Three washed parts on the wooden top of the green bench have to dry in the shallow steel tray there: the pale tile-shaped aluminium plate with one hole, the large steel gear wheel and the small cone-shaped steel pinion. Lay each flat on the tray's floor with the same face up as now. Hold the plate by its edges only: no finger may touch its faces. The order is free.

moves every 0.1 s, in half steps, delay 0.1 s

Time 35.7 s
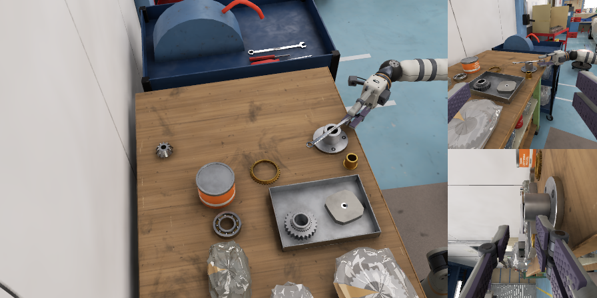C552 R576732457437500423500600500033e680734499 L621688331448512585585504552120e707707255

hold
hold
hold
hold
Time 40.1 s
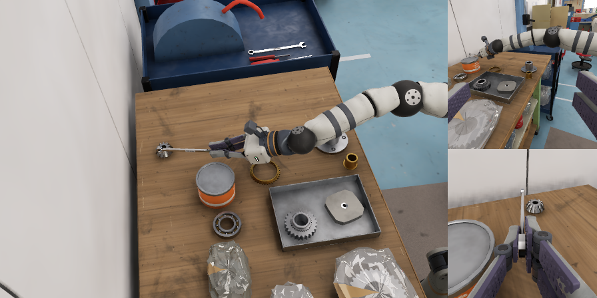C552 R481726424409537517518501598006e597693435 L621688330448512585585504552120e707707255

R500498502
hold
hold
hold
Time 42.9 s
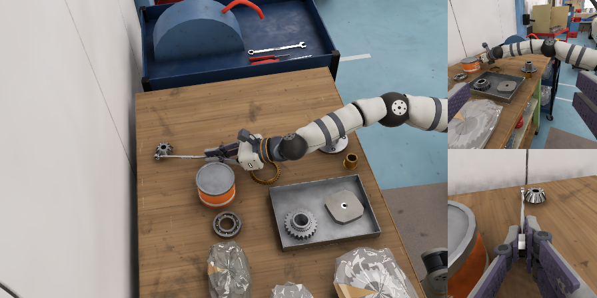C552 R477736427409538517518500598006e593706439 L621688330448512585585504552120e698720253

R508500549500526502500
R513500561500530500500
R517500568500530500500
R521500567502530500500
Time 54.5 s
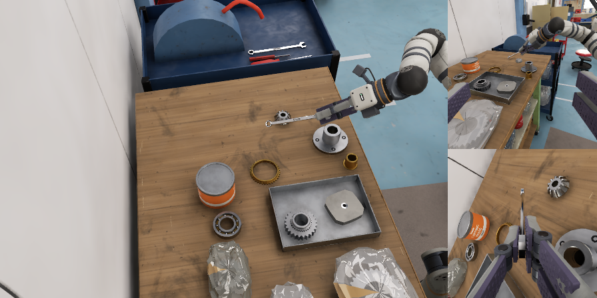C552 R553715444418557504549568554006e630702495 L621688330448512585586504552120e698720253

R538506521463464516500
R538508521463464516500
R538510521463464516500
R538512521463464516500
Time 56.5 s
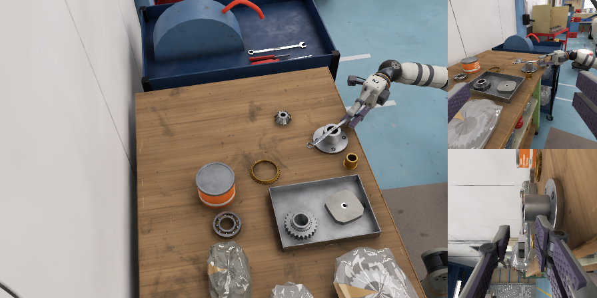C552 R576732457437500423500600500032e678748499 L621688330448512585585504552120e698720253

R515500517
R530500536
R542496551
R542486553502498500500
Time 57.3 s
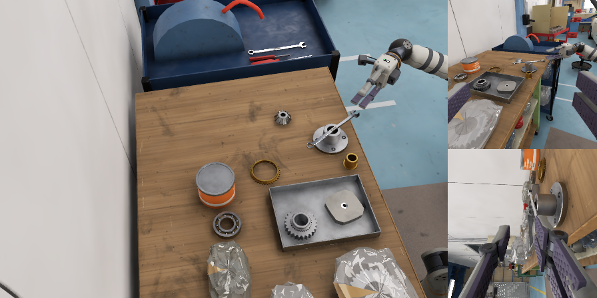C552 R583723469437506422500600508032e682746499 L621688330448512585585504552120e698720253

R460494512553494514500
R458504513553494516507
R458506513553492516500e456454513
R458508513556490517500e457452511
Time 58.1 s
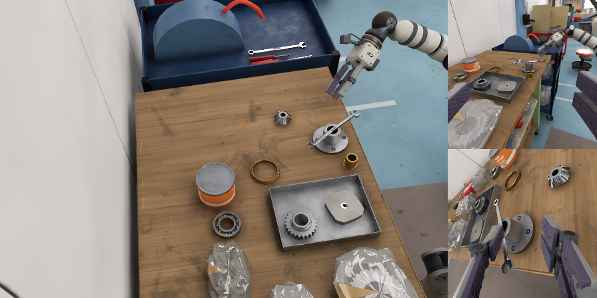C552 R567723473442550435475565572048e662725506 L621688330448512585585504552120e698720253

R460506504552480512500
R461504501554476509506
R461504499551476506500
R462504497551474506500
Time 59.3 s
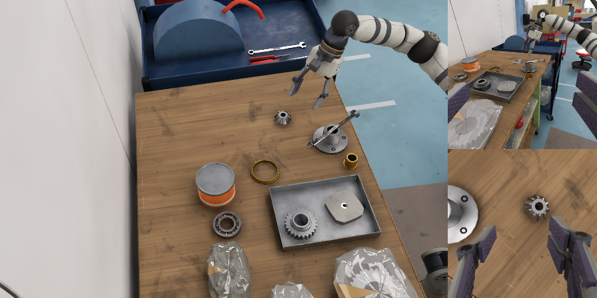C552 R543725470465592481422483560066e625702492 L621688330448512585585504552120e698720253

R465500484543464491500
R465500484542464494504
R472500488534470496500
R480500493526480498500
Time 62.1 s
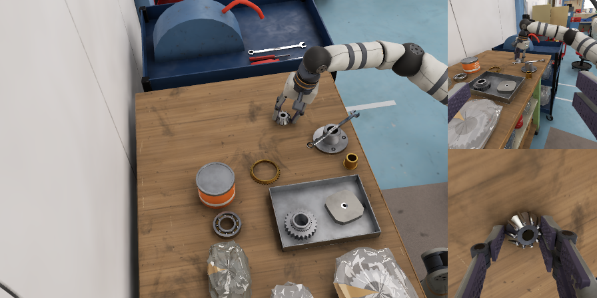C552 R531739466473596507407472523046e610700477 L621688330448512585585504552120e698720253

hold
hold
hold
hold
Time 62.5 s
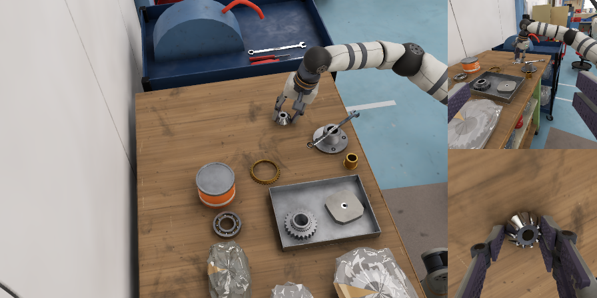C552 R531739466472596507407472523046e610700477 L621688330448512585585504552120e698720253

R500484500
R500460498
R500430492
R501414481502496501500
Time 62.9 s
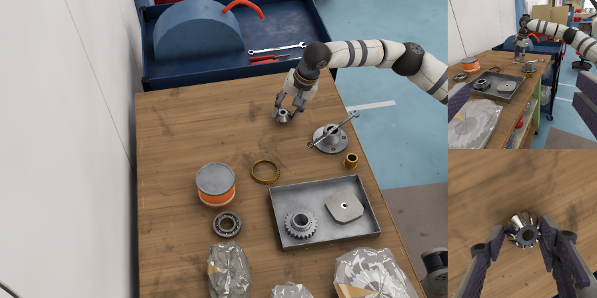C552 R531734466473596507407472523046e610698476 L621688331448512585585504552120e698720253

R504416451502492501500
R507434422500486500500
R510462399500482500500
R511486388500480500500
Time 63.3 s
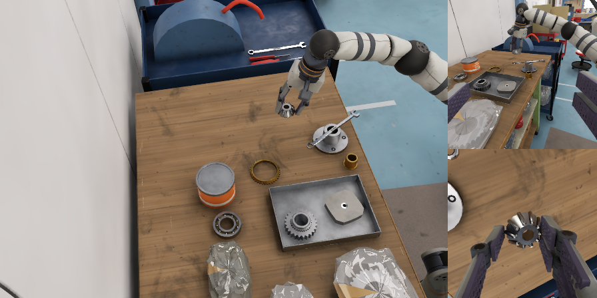C552 R532719455472596505406472516045e608691469 L621688330448512585585504552120e698720253

R512498384500480500500
R512500384498480499500
R511500386498480499500
R511502386498478499500
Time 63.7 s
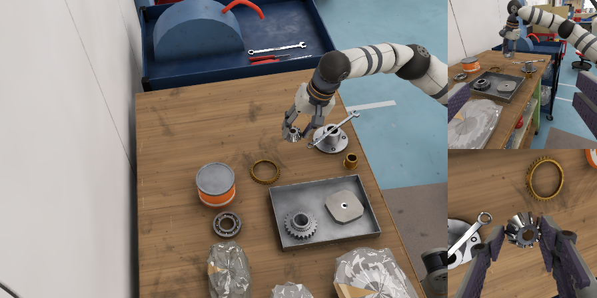C552 R534718431472596502404472503045e606688462 L621688330448512585585504552120e698720253

R510504384500480500500e481502447
R511510386500482500500
R511526396498484500500
R509540413498488500500
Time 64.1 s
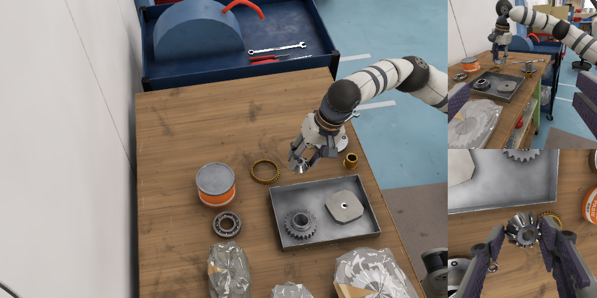C552 R536720408472596498404472490045e602688451 L621688330448512585585504552120e698720253

R505542439
R503536462498496499500
R502522483
R501508496500500500500
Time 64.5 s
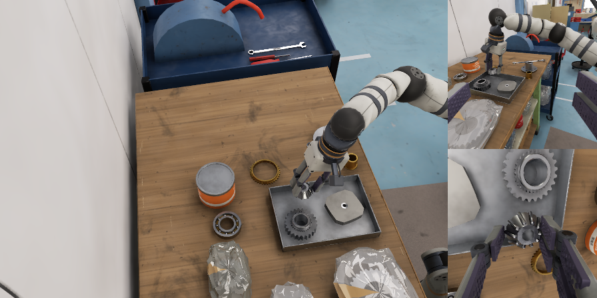C552 R538728396473596496405473485045e599690445 L621688330448512585585504552120e698720253

hold
hold
hold
hold
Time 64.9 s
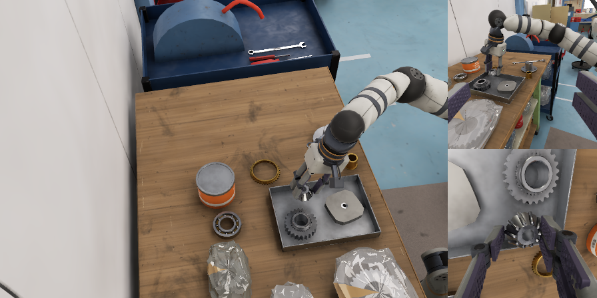C552 R538729396473596496405472486045e599691445 L621688330448512585585504552120e698720253

hold
R500498502
hold
hold
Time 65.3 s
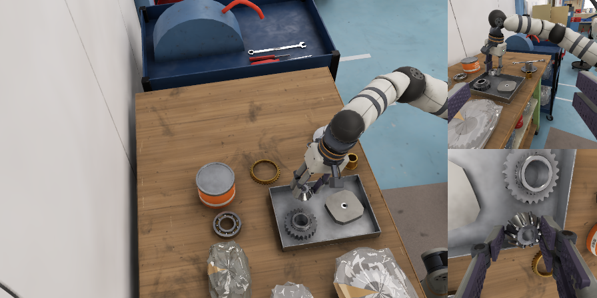C552 R538728396473596496405472486045e599691445 L621688330448512585585504552120e698720253

hold
R500510500
R500524502
R500532502
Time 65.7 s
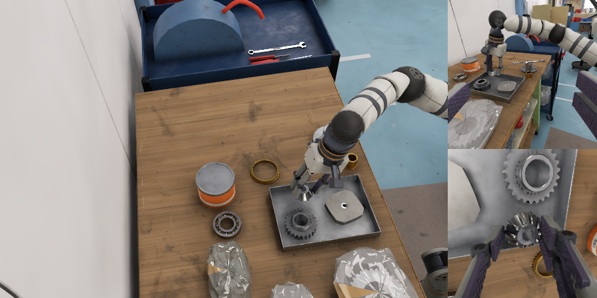C552 R538730396473596496405472486045e599691445 L621688330448512585585504552120e698720253

R500532500
R500528498
R500524500
R500518500
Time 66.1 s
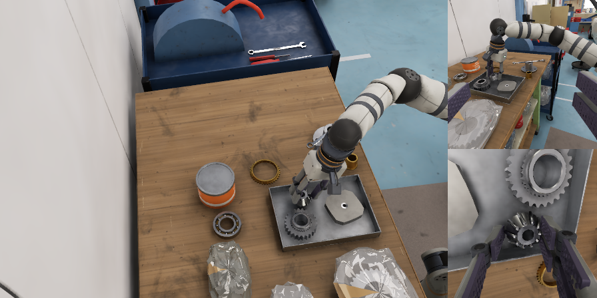C552 R537736396473596497405472486045e598694447 L621688330448512585585504552120e698720253

R500512500
R500506500
hold
hold
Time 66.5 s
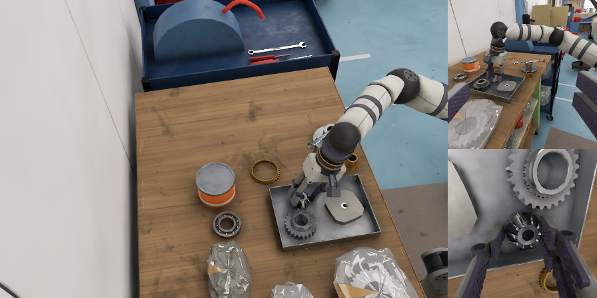C552 R537738396472596496405472486045e598695448 L621688330448512585585504552120e698720253

R500500500500500500514
R500496502
R500478502
R500454500
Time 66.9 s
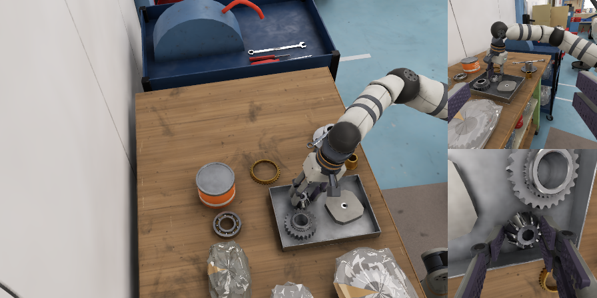C552 R538738396472596496405472486045e598695448 L621688330448512585585504552120e698720253

R502430501502502500500
R504418509501506498507
R515430533503520495500
R527452557504536491494
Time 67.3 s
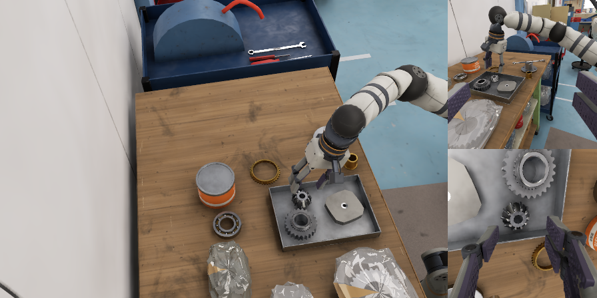C552 R538724398473596498404473489060e600689444 L621688330448512585585504552120e698720253

R534476572505544488500
R535492576505548486497
R536502578502548485500
R536504578502548485496
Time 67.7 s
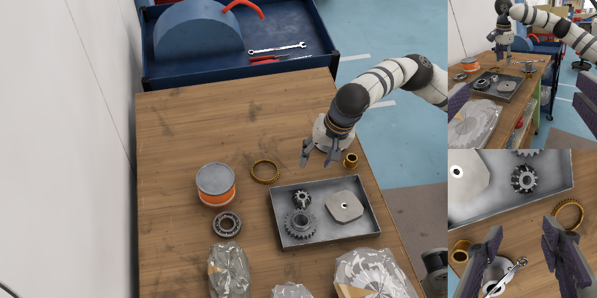C552 R545719412482598507404481518051e603685449 L621688330448512585586504552120e698720253

R538504577500548485500
R537504575500548485500
R538502577499550486497
R535504576498548484495
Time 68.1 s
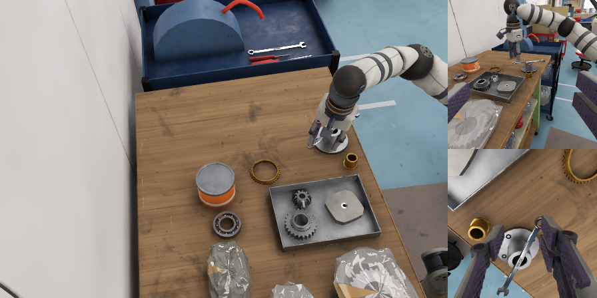C552 R552719428494599511413489549044e606686459 L621688330448512585586504552120e698720253

R534504572497546486500
R532504564497542486500
R525502551498532490500
R517502535498522492500
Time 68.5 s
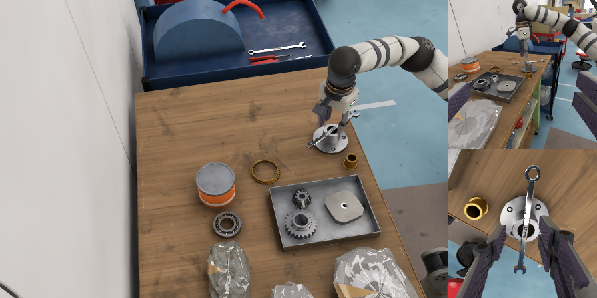C552 R559720441505600508432498573042e610687468 L621688330448512585586504552120e698720253

R509502518499512496500
hold
hold
hold
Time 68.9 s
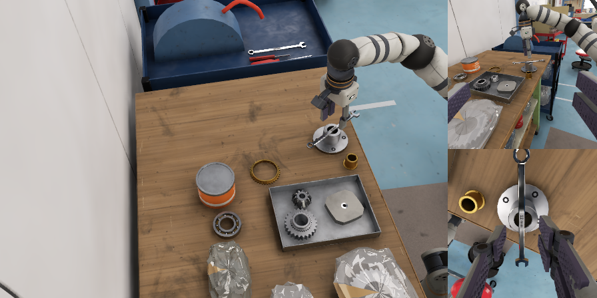C552 R561720445508599506438500578042e611688471 L621688330448512585585504552120e698720253

hold
R500518500
R500534498
R500540498
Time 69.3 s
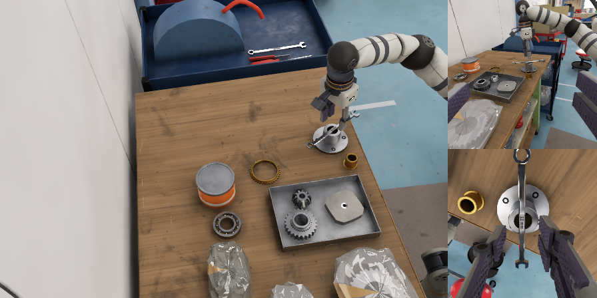C552 R561722445508599507438500578042e611688471 L621688330448512585585504552120e698720253

R501534498
R501520498
hold
hold
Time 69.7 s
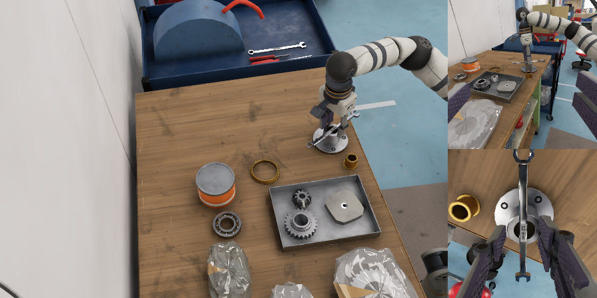C552 R561728444508599507438500578042e611691473 L621688330448512585585504552120e698720253

R500500500500500500460
R500500500500500500460
R500500500500500500460
R500500500500500500460
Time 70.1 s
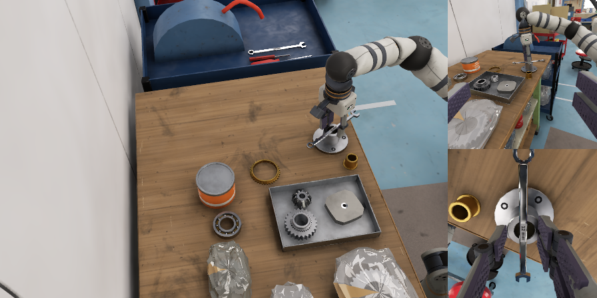C552 R561728444508599507438500578032e611691473 L621688330448512585585504552120e698720253

hold
hold
hold
hold
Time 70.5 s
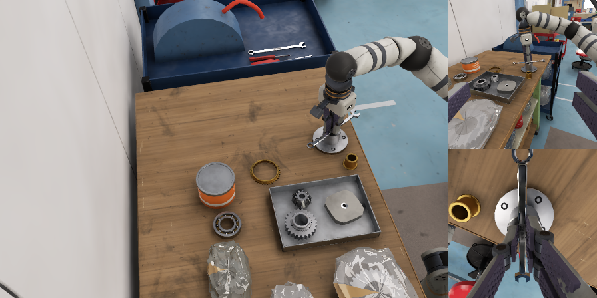C552 R561728444508599507438500578009e611691473 L621688330448512585585504552120e698720253

R497488503500496500500
R493476506500490500500
R488472511500482500500
R482478519502476500500
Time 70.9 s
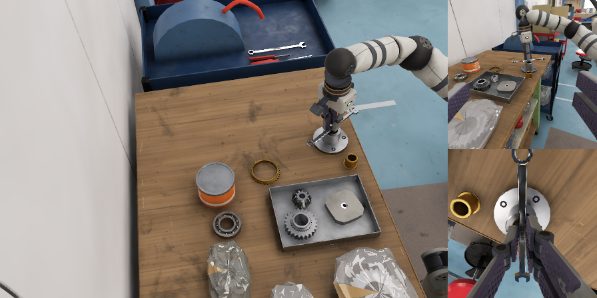C552 R560725445508599507434500575009e611690472 L621688330448512585585504552120e698720253

R477486524502468500500
R474494527502464500500
R472498528502462501500
R472500528500462502500
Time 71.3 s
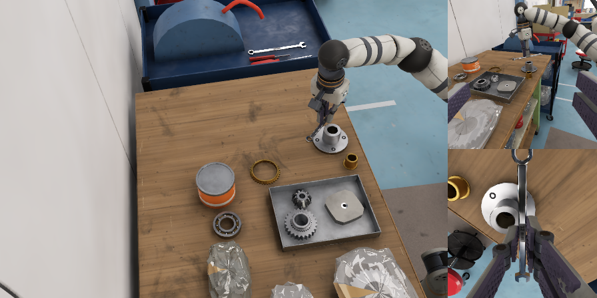C552 R555722450507599509419501558009e610689469 L621688330448512585585504552120e698720253

R472500528500462502500
R472500528502462500500
R472500528502460500500
R472500528502460501500
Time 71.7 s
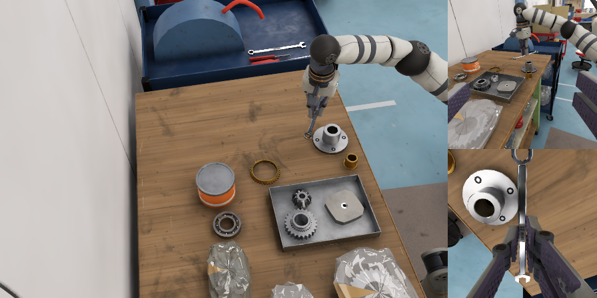C552 R549722456505599510406501534009e608689467 L621688330448512585585504552120e698720253

R472502530502462501500
R472504528502462501500
R472510528502462501500
R473518525500464502500
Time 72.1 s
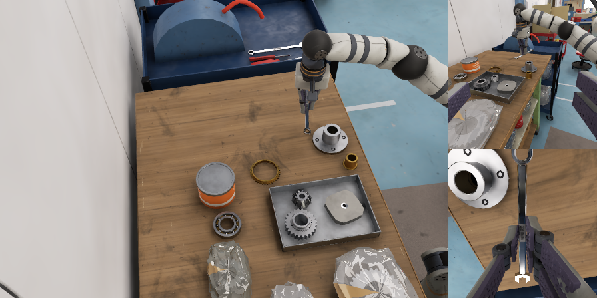C552 R544723461501599512400500507009e606690463 L621688330448512585585504552120e698720253

R477534522500472502500
R484546516500480500500
R492546508500488500500
R497540503
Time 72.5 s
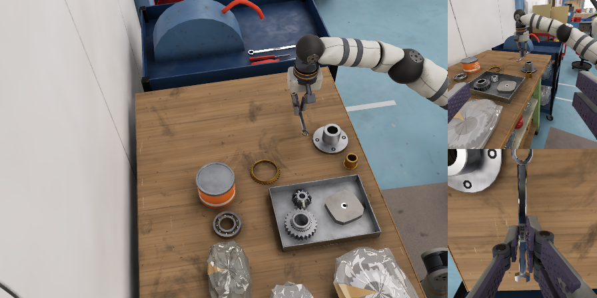C552 R540730465499599512401500489009e604693463 L621688330448512585585504552120e698720253

R500536500
R500536500498500500500
R500532500
R500526500498500500527
